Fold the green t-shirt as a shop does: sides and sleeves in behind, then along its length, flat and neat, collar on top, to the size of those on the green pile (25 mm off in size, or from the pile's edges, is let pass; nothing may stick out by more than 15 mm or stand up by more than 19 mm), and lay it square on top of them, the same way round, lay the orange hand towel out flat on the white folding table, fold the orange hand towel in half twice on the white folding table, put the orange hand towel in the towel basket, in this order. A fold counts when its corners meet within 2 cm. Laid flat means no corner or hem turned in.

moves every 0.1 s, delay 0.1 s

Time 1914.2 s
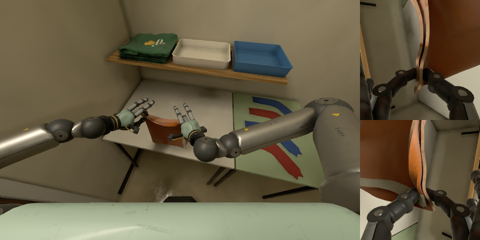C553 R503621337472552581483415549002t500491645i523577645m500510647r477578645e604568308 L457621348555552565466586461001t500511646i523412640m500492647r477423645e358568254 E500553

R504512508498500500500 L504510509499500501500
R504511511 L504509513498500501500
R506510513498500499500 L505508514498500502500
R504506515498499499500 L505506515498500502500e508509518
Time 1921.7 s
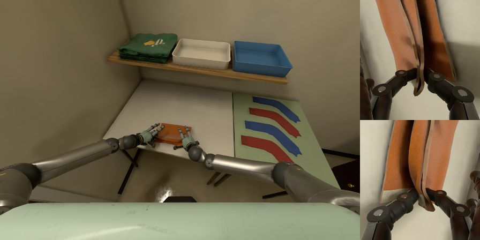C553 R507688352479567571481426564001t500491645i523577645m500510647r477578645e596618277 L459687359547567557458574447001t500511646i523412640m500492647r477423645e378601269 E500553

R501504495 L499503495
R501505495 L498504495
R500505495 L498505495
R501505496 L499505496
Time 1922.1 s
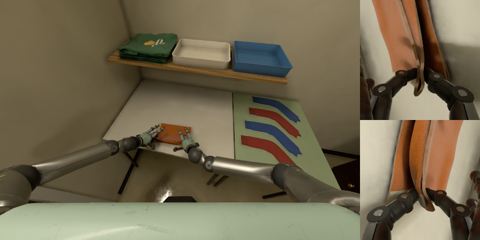C553 R507690350479567571481426564001t500491645i523577645m500510647r477578645e596618276 L458688357547567557458574448001t500511646i523412640m500492647r477423645e378601268 E500553

R501504497e499499502 L499504496
R501504498 L499503497
L499502499
hold
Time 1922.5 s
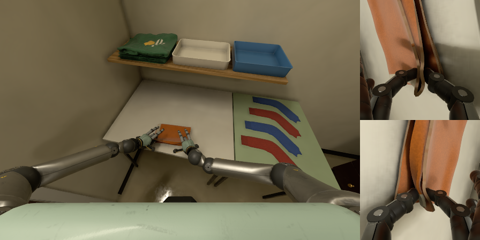C553 R507692349479567571481426564001t500491645i523577645m500510647r477578645e595619276 L458691355547567557458574447001t500511646i523412640m500492647r477423645e378602267 E500553

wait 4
Rt500531479i500502500m500455466r500501500 L501498500t500467479i500499499m500545465r500499499
R501497500t500518489i500510495m500471482r500509495 L501497500t500481488i500496497m500529481r500490495
R501496501t500497497i500514492m500496496r500517491 L502496501t500501497i500492494m500502496r500484491
R501497501t500487500i500517490m500510500r500522485 L501496501t500511499i500484488m500487500r500481489
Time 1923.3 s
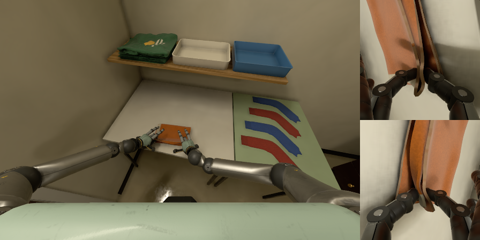C553 R507692349479567571481426564002t500490645i523580644m500510647r477580644e595619276 L458691356547567557458574447001t500511646i523413641m500492647r477421644e378602267 E500553

R501497501t500486500i500516489m500512500r500515489 L501496501t500512500m500485500r500487491
R502497500t500487501i500512491m500512501 L500496501t500513500m500485500r500489491
R503497499t500493500i500505495m500506500r500507494 L499496501t500506500i500496496m500493500
R505497498t500499500i500504496m500501500 L497497501t500502500i500497497m500499500
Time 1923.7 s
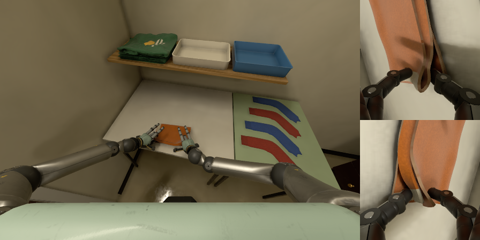C553 R507691350479567571481426564027t500477645i523599632m500522647r477597634e596618276 L458690357546567557458574447027t500523645i523400631m500478646r477401632e378601268 E500553

R507497498i500503497 L494498500t500499500i500497497
R508498497i500502498r500502498 L492498500
R509499495m500499500 L490498499m500501500
R510499494 L490499499
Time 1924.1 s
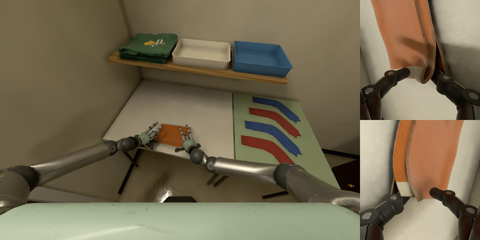C553 R510690349479567571481426564027t500477645i523598633m500522646r477603629e599617275 L455689357546567557458574447027t500523645i523400632m500478646r477398629e376600267 E500553

R511498494 L489499499i500496496
R511498495i500502498 L489498500
R510496496i500505496 L490496500
R509494496 L492493499
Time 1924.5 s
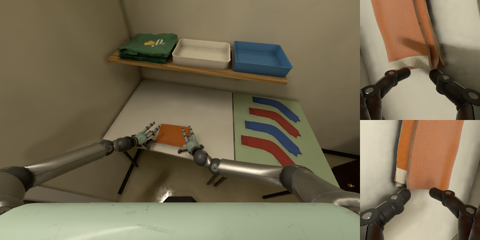C553 R514690347479567571481426564026t500477645i523597634m500521646r477603629e602616274 L450689357546567557458574447027t500523645i523400631m500478646r477398629e375599266 E500553

R506491496 L495490499
R504489497 L497489500
R502489499i500502498e505495503 L498489500
R501491500e503495504 L500490499
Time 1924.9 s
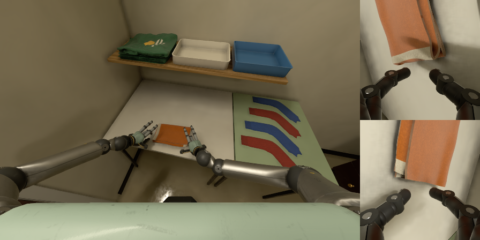C553 R517686346479567571481426564026t500477645i523601631m500521646r477603629e605614273 L447685357546567558458574447027t500523645i523400631m500478646r477398629e373596265 E500553

R500494499 L500494499
Ri500503498
hold
Ri500502498 L501499499
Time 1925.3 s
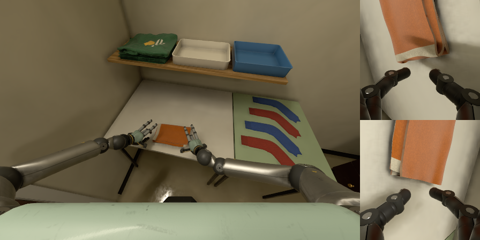C553 R517684346479567571481426564026t500477645i523601631m500521646r477603629e606613273 L447683357546567557458574447027t500523645i523400631m500478646r477398629e372595265 E500553

hold
R499499500497502501500 L504499500
R498499501494504501500 L506499501499499501500
R497499501493504501500 L507499502
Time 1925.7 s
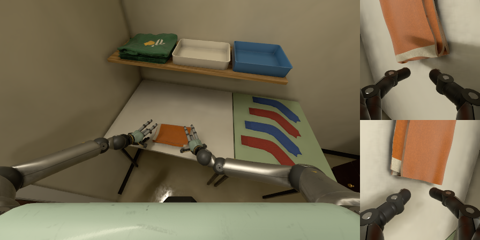C553 R517684346480568570482427566026t500477645i523603629m500521646r477603629e606613273 L448683358547567557458574447027t500523645i523400631m500478646r477398629e372595265 E500553

R497499500493504501500 L508499502499499501500
R497498501492505502500 L509499502499498502500
R497498501491505502500 L509498502498498502500
R497499501491505501500 L508498502498499501500
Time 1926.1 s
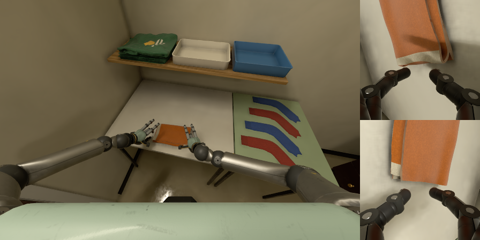C553 R515684347483576562489436576026t500477645i523603629m500521646r477603629e603616272 L451683359543570557458572445027t500523645i523400631m500478646r477398629e374597268 E500553

R496499501491506501500 L508499502498499501500
R496499501490506501500e479516494 L509500502498498502500
R497499501489506502500e475517493 L509499502498498502500
R497499501489506502500 L510499502
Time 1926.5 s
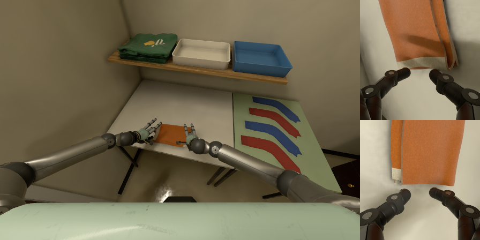C553 R514684347487584552497447585026t500477645i523603629m500521646r477603629e594623269 L455683360541572556457569441027t500523645i523400631m500478646r477398629e377598270 E500553

R496499501489506501500 L509499503498499502500
R495499501490506501500 L508501502498498502500
R495501501490506501500 L509501502498498501500
R496503501490506501500 L509502501498499501500e508502510
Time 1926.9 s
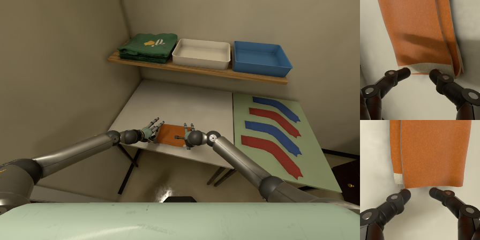C553 R512684348489591540506461592026t500477645i523603629m500521646r477603629e579630266 L458684361538575554457566438027t500523645i523400631m500478646r477398629e380600273 E500553

R496503501490506502500 L508502503499499502500
R496505501491506501500 L507503502499499502500
R496506501491505501500 L508504501499499501500
R497506501492505501500 L507503501499499501500
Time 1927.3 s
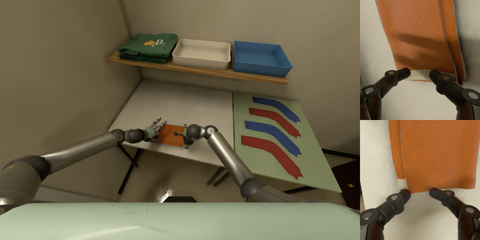C553 R510687349490596527516475596026t500477645i523603629m500521646r477603629e564632266 L461685362536577553457564436027t500523645i523400631m500478646r477398629e383601276 E500553

R498508500493504501500 L506503501498499501500
R499511500494503501500 L506504501
R500512500496502500500 L506503501499499501500
R501507500 L504502500
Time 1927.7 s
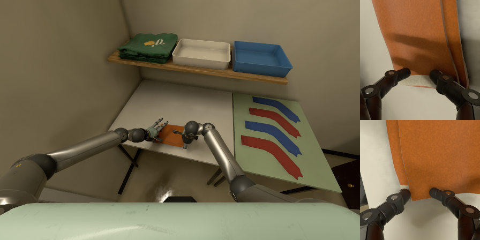C553 R509691349489598517521485597026t500477645i523603629m500521646r477603629e559631268 L464687363534578552457562435027t500523645i523400631m500478646r477398629e386603278 E500553

R501502499500501500500
hold
R501499499
hold
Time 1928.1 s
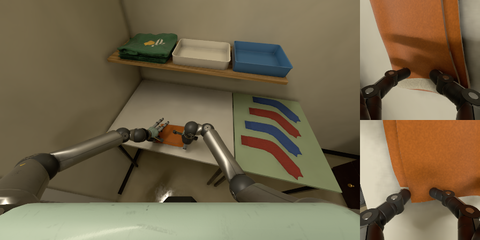C553 R509693349490598517522486596026t500477645i523603629m500521646r477603629e559631269 L464688363534579552457562434027t500523645i523400631m500478646r477398629e386603278 E500553

hold
R501500499
L501500500
R501500499
R501501499
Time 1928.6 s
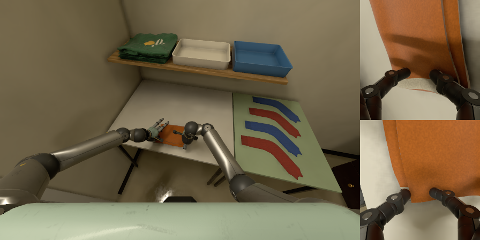C553 R509693349490598517522486596026t500477645i523603629m500521646r477603629e559631269 L465688364534579552457562434027t500523645i523400631m500478646r477398629e386603278 E500553

hold
R501500500 L501500500
R500500500
hold
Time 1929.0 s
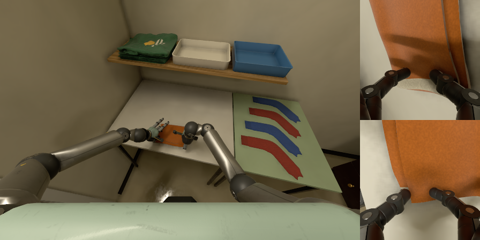C553 R509693349490598517522486596026t500477645i523603629m500521646r477603629e559631269 L465688364534579552457562434027t500523645i523400631m500478646r477398629e387603278 E500553

R501500499
hold
L501499499
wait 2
R501500499m500500501
L502500500
R500501499
hold
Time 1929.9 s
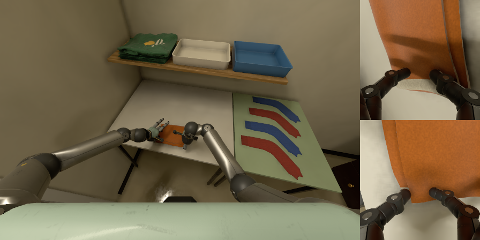C553 R509694349490598517522486596026t500477645i523603629m500521647r477603629e560631269 L465689364534579552457562434027t500523645i523400631m500478646r477398629e387603279 E500553

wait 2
R501500499m500501500
L501500500
hold
Lt500500501
Rm500501500 L501500499
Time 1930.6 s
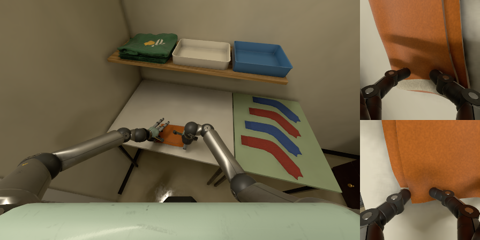C553 R509694349490598517522486596026t500477645i523603629m500521647r477603629e560631269 L465689364534579552457562434027t500523645i523400631m500478646r477398629e387604279 E500553

hold
L501500500
R500500500
hold
hold
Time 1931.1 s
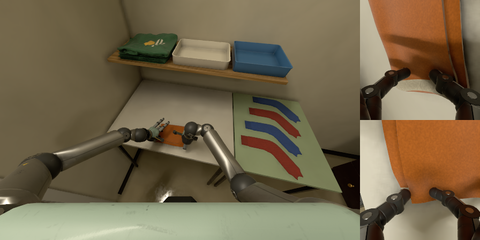C553 R509694349490598517522486596026t500477645i523603629m500521647r477603629e560631269 L465689365534579552457562434026t500523645i523400631m500478646r477398629e387604279 E500553

R501500499
R501495498 Lt500500499
R500486498 L500499499
R500482498501499500500 L500498499
R500486499504497499500 L501497499
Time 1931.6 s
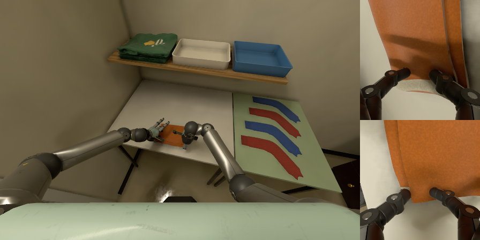C553 R509690349490598517522486596027t500477645i523603629m500522647r477603629e557632268 L465689364534579552457562434026t500522645i523400631m500478646r477398629e387604279 E500553

R500491501506496498500m500499500 L501497499t500501500
R501493503507495498500 L501497499
R499494504508495498500 L501497499
R498495506509495497500 L501497499
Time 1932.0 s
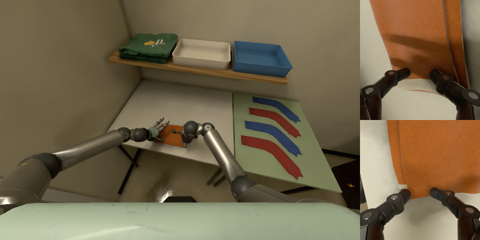C553 R509687350491597524516478596026t500477645i523603629m500521647r477603629e562631268 L465688364534579552457562434026t500522644i523400631m500478646r477398629e387603279 E500553

R498495507509494497500 L501497499
R498496508509493498500 L501497499
R498498507510493498500 L501496499
R498499506510494498500
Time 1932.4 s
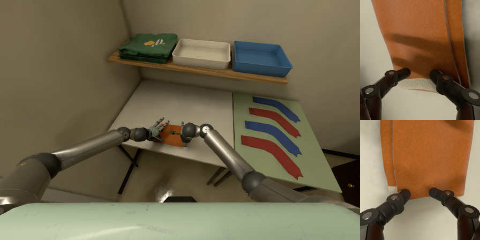C553 R507685353492593536507465593026t500477645i523603629m500521647r477603629e572629272 L465687364534579552457562434027t500523645i523400631m500478646r477398629e387603279 E500553

R498499505509494498500 L500497500
R498499505509494498500 L500497499
R498500505509494498500 L501497499
R499500504508495498500 L501498499
